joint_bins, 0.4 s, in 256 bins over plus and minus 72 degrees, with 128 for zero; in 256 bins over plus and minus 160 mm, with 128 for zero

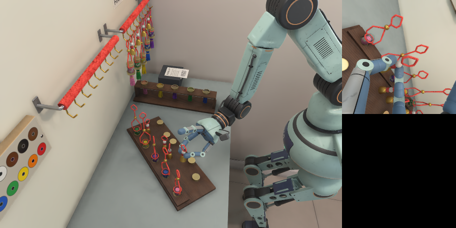R joints -19 29 133 -32 -63 62, 447 302 908, 61 73 -31, 76 -44 47, 77, tips 0 -13 146, 97 55 127, -12 7 147. Torso joints 210. Base. Camera 379 804 1564, 16 -70 -69, -97 -23 0

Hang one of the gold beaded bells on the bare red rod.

113 107 127 173 151 120 131 128 128 128 128 128 128 128 128 128 128 128 128 128
